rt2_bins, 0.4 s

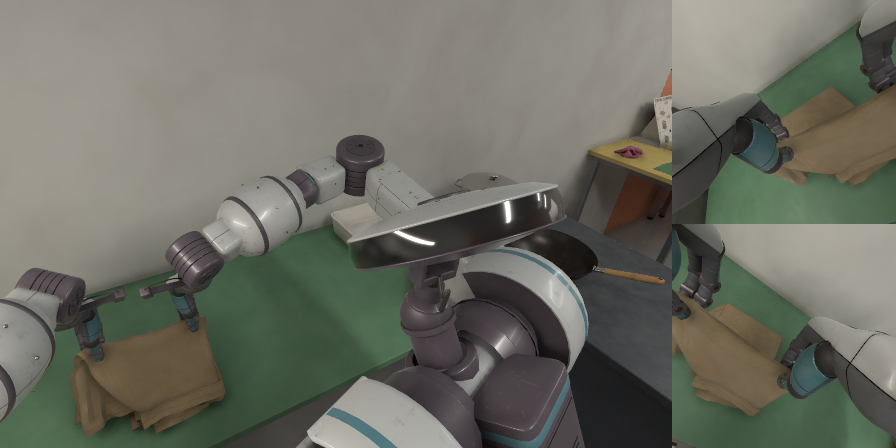R 664 80 230, -11 2 -99, 95 -31 -11, 4, tips 19 47 152, 27 71 154, 7 73 154. L 736 264 231, -11 4 -99, -94 31 11, 1, tips 26 -50 151, 31 -72 155, 6 -70 153. Base. Camera -58 430 962, 55 -65 -53, -76 -65 3

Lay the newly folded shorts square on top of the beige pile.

0 151 121 105 132 140 128 255 128 128 128 128 128 128 128 128 128 151 120 105 132 140 128 255 128 128 128 128 128 128 128 128 128 128 128 128
